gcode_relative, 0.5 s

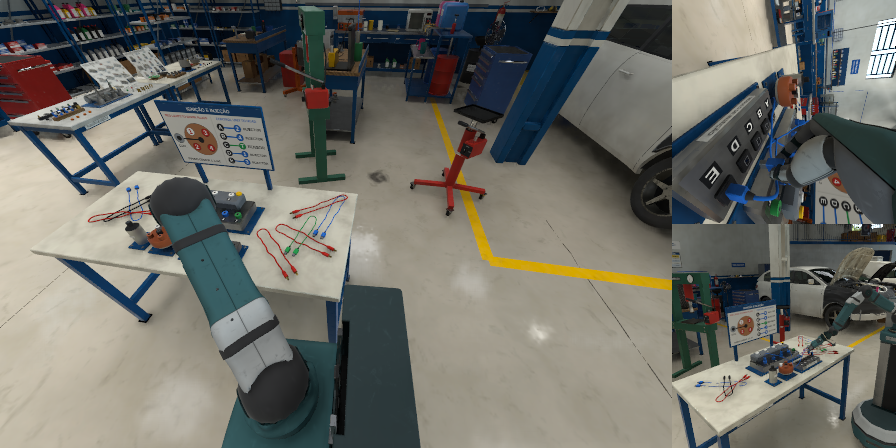R 491 -515 910, -5 -66 -75, 98 -16 7, 1, tips 13 36 125, 16 58 126, 7 45 62. Base. Head -85 45. Camera -53 91 1628, 6 -71 -71, -100 -9 0

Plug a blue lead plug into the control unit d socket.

G91 G1 X0.3 Y-0.3 Z-9.1 A-0.5 B-0.5 C0.0 S0.0
